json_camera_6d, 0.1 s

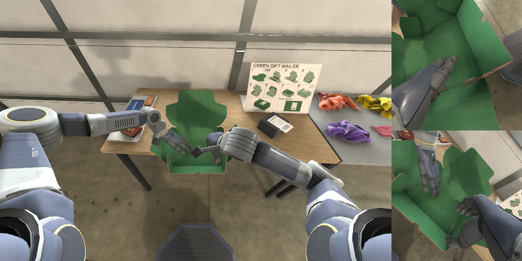R 69 93 548, 1 67 74, -23 -72 66, 62, tips 15 11 125, 21 88 125, 4 89 125, -12 92 122, -28 93 108. L -133 110 697, -29 72 63, -93 -7 -35, 31, tips 56 -104 75, 27 -143 97, 5 -157 97, -17 -144 97, -41 -124 83. Base. Head 0 49. Camera 1399, 0 -66 -75
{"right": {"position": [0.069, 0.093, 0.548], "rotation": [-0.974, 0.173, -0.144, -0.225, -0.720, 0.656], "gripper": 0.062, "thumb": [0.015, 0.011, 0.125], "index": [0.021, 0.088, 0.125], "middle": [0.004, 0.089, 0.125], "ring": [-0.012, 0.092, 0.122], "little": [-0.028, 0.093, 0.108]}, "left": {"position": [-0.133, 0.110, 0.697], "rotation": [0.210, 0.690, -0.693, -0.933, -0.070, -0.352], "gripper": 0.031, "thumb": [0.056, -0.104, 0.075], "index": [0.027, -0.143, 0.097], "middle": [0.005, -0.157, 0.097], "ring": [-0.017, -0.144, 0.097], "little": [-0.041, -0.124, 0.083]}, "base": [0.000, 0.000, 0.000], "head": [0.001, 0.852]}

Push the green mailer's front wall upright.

{"right": {"position": [0.036, 0.117, 0.556], "rotation": [-0.997, 0.062, -0.048, -0.079, -0.772, 0.631], "gripper": 0.072, "thumb": [0.015, 0.003, 0.125], "index": [0.021, 0.090, 0.126], "middle": [0.004, 0.091, 0.125], "ring": [-0.012, 0.091, 0.122], "little": [-0.028, 0.093, 0.108]}, "left": {"position": [-0.135, 0.115, 0.702], "rotation": [0.212, 0.687, -0.695, -0.930, -0.078, -0.360], "gripper": 0.029, "thumb": [0.056, -0.104, 0.075], "index": [0.027, -0.143, 0.097], "middle": [0.004, -0.154, 0.101], "ring": [-0.018, -0.145, 0.097], "little": [-0.041, -0.124, 0.084]}, "base": [0.000, 0.000, 0.000], "head": [0.002, 0.851]}
